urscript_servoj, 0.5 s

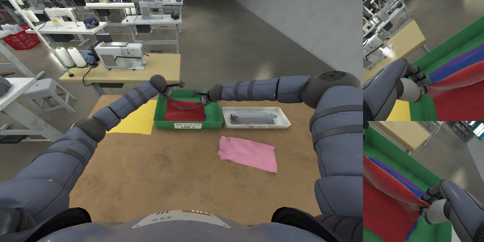R joints 94 28 -122 85 51 -42 85, 662 -130 92, 5 7 -100, 100 0 5, 0, tips 16 43 122, 21 56 125, 4 53 124, -12 50 122, -27 52 109. L joints 61 19 -61 75 31 -70 51, 689 73 120, 5 -7 -100, -100 0 -5, 0, tips 15 -45 122, 21 -58 125, 4 -56 123, -12 -55 122, -28 -57 109. Torso joints 716. Base. Head 0 52. Camera 126 0 620, 61 0 -79, 0 -100 0
servoj([1.6423, 0.4933, -2.1212, 1.4754, 0.8848, -0.7277, 1.4838]) # right
rq_move(255) # right
set_thumb([0.016, 0.043, 0.122]) # right
set_index([0.021, 0.056, 0.125]) # right
set_middle([0.004, 0.053, 0.124]) # right
set_ring([-0.012, 0.050, 0.122]) # right
set_little([-0.027, 0.052, 0.109]) # right
servoj([1.0633, 0.3280, -1.0730, 1.3166, 0.5380, -1.2141, 0.8968]) # left
rq_move(255) # left
set_thumb([0.015, -0.045, 0.122]) # left
set_index([0.021, -0.058, 0.125]) # left
set_middle([0.004, -0.056, 0.123]) # left
set_ring([-0.012, -0.055, 0.122]) # left
set_little([-0.028, -0.057, 0.109]) # left
set_torso([0.716])
set_base([0.000, 0.000, 0.0000])
set_head([-0.0017, 0.9088])

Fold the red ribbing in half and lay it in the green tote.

servoj([1.5958, 0.4401, -2.1278, 1.3441, 0.9366, -0.6662, 1.4205]) # right
set_thumb([0.017, 0.055, 0.117]) # right
set_index([0.020, 0.046, 0.121]) # right
set_middle([0.004, 0.050, 0.123]) # right
servoj([1.0663, 0.2587, -1.0877, 1.1204, 0.5337, -1.0857, 0.8457]) # left
set_thumb([0.017, -0.056, 0.117]) # left
set_index([0.020, -0.050, 0.122]) # left
set_middle([0.004, -0.055, 0.123]) # left
set_base([0.000, 0.000, -0.0001])
